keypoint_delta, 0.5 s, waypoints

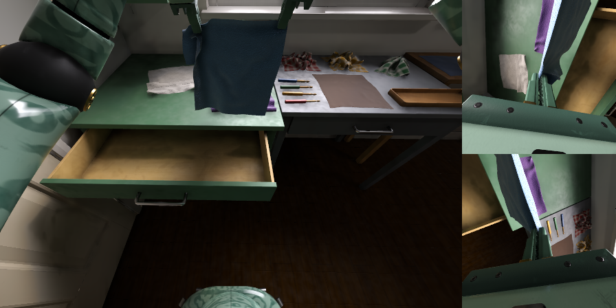R 124 108 487, -2 86 51, 5 -50 86, 2. L -84 117 491, 5 86 50, 0 50 -86, 4. Base. Head 0 52. Camera 1194, 0 79 62, 100 0 0

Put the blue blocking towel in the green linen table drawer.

R500501502501499504501503496 L500501502500503496500499504 B471508498
